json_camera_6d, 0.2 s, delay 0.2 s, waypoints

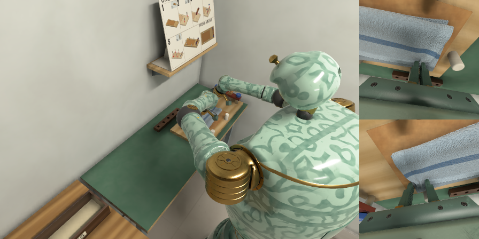R 172 -83 1357, -36 53 77, -58 52 -63, 30. L 62 17 1234, -35 53 77, -58 53 -63, 5. Base. Camera 882, 6 -74 -67
{"right": {"position": [0.172, -0.083, 1.357], "rotation": [0.731, 0.671, -0.123, -0.581, 0.518, -0.627], "gripper": 0.030}, "left": {"position": [0.062, 0.017, 1.234], "rotation": [0.738, 0.665, -0.120, -0.576, 0.527, -0.625], "gripper": 0.005}, "base": [0.000, 0.000, 0.000]}

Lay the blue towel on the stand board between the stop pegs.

{"right": {"position": [0.176, -0.101, 1.346], "rotation": [0.729, 0.674, -0.119, -0.582, 0.518, -0.627], "gripper": 0.030}, "left": {"position": [0.061, 0.005, 1.218], "rotation": [0.735, 0.667, -0.123, -0.576, 0.519, -0.631], "gripper": 0.032}, "base": [0.000, 0.000, 0.000]}
